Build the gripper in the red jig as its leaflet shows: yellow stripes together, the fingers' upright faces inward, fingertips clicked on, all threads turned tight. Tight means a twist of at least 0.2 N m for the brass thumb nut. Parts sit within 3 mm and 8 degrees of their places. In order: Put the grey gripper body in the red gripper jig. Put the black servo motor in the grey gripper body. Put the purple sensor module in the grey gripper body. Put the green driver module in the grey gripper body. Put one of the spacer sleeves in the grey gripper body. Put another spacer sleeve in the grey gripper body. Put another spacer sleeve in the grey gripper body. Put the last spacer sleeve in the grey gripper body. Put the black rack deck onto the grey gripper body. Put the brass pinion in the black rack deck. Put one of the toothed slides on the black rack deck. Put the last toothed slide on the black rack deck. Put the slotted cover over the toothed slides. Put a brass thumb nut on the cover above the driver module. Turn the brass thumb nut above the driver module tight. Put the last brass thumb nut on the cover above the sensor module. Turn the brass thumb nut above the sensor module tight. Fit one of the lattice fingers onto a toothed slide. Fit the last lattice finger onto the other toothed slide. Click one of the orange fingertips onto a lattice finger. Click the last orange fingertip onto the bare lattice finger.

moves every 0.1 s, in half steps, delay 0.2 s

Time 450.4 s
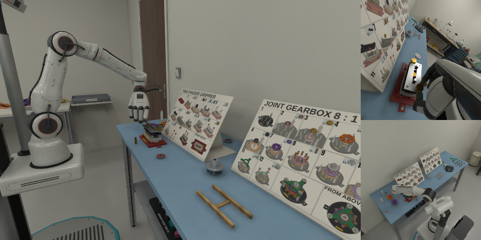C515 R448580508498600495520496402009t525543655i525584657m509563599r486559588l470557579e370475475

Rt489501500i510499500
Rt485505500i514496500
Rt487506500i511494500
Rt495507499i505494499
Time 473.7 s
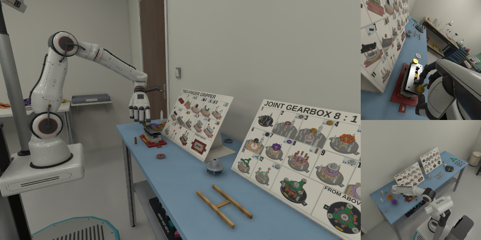C515 R449581508497600495520496402012t514541654i536587656m509563599r486558588l469558579e371476476

Rt506509498i495490497
Rt507506499
Ri496494498
Rt507503498i495495497
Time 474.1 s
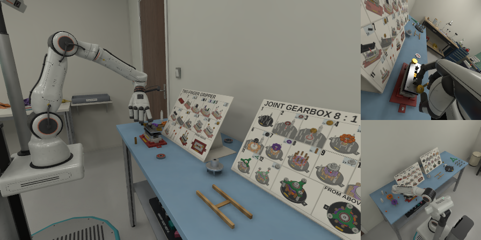C515 R449581507498600495520496402000t510550654i539579656m509563599r486558588l469558579e371476475

Rt508503498i494496497
Rt509503498i494496497
Rt510503498i494496497
Rt510504498i494496497
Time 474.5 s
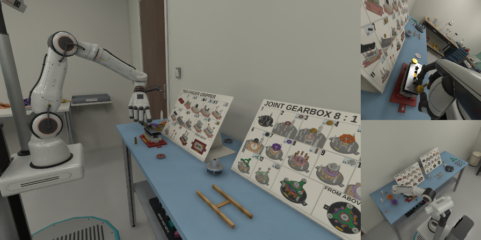C515 R448581507498600495520496402002t513548654i536580657m509563599r486558588l469558579e371476475

Rt509505498i495495497
Rt508506497i497495497
Rt504498500i498502500
Rt503496500i499505500
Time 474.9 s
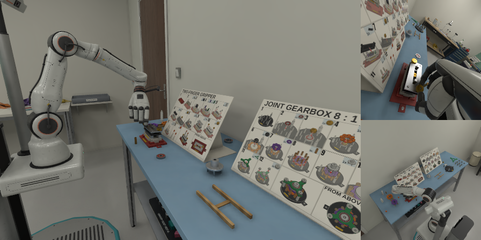C515 R448581507498600495520496402006t520545655i528583656m509563599r486558588l469558579e371476475

Rt502494500i500506500
Rt499496500i503503500
Rt492499500i508500500
Rt487504500i512497500
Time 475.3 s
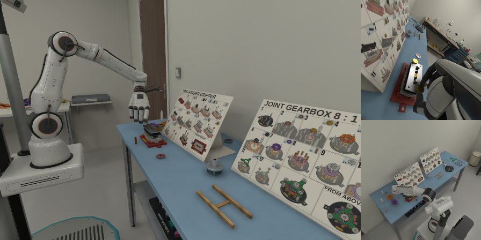C515 R449581508498600495520496402013t524541654i526587656m509563599r486558588l469558579e371476475

Rt487506500i512494500
Rt493507500i507494500
Rt500507499i500493499
Rt504509499i495491498
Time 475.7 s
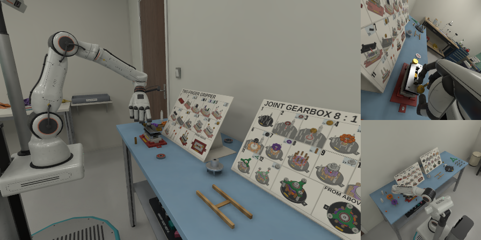C515 R449581508497600495520496402010t511543654i538586656m509563599r486558588l469558579e371476476

Rt506509498i494491497
Rt506505499i496494498
Rt507504498i496495497
Rt507503498i495495497
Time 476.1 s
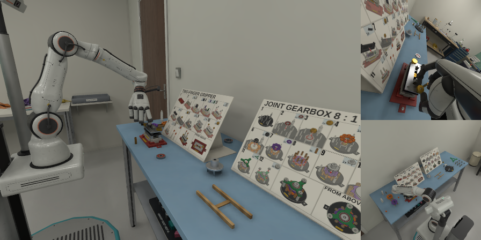C515 R448581507498600495520496402000t510549654i538579656m509563599r486558588l469558579e371476475

Rt508503498i494496497
Rt510503498i494496497
Rt511504498i495496497
Rt510505498i495495497
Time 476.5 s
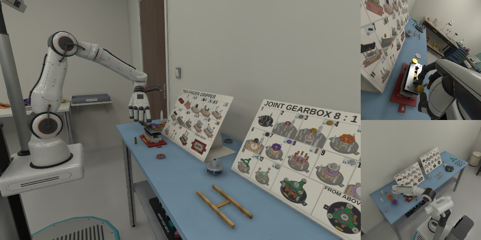C515 R448581507498600495520496402004t514547654i533581657m509563599r486558588l469558579e371476475

Rt509506497i496495497
hold
Rt503497500i498503500
Rt502494500i499506500
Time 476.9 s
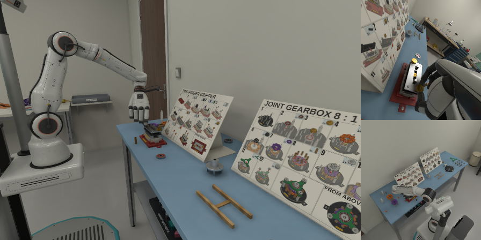C515 R448581508498600495520496402006t521545654i527583656m509563599r486558588l469558579e371476475

Rt501494500i501506500
Rt495498500i506502500
Rt489502500i511498500
Rt487505500i513495500
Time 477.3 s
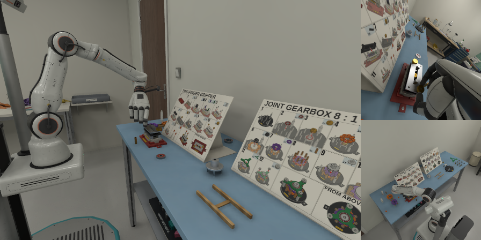C515 R449581508498600495520496402015t523539654i526588656m509563599r486558588l469558579e371476476

Rt490506500i509494500
Rt497507500i503494500
Rt503509499i497492498
Rt506509498i494490497
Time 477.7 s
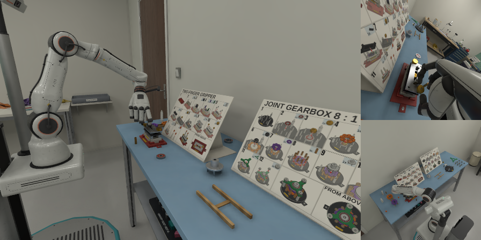C515 R449581507497600495520496402008t510544654i540584656m509563599r486558588l469558579e371476476

Rt506506499i495493498
Rt506504499
Rt507503498i495495497
Rt509503498i495496497
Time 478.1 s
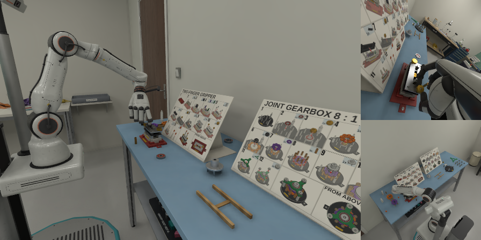C515 R448581507498600495520496402000t511550654i538579657m509563599r486558588l469558579e371476475

Rt510503498i494496497
Rt510504498i494496497
Rt510504498i494496497
Rt510505498
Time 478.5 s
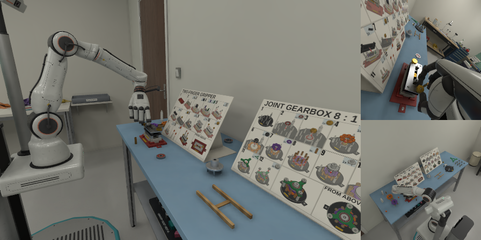C515 R448581507498600495520496402004t514547654i534581657m509563599r486558588l469558579e371476475

Rt509506497i497495497
Rt505498500i498502500
Rt504495500i499505500
Rt503494500i500506500
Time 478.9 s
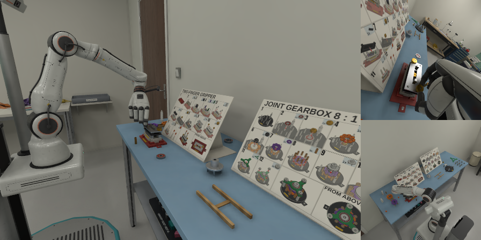C515 R448581508498600495521496402006t520545654i527583656m509563599r486558588l469558579e371476475

Rt498497500i504503500
Rt491500500i509500500
Rt486504500i512496500
Rt487506500i511494500
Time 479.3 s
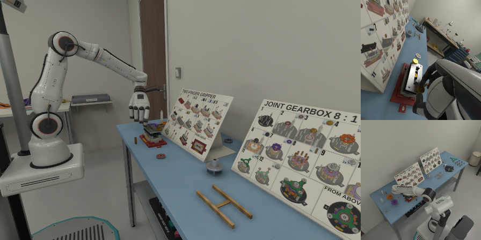C515 R449581508498600495520496402015t523539654i527588656m509563599r486558588l469558579e371476476

Rt494507500i506494500
Rt501508499i499493498
Rt506509498i495491497
Rt507507499i494492498
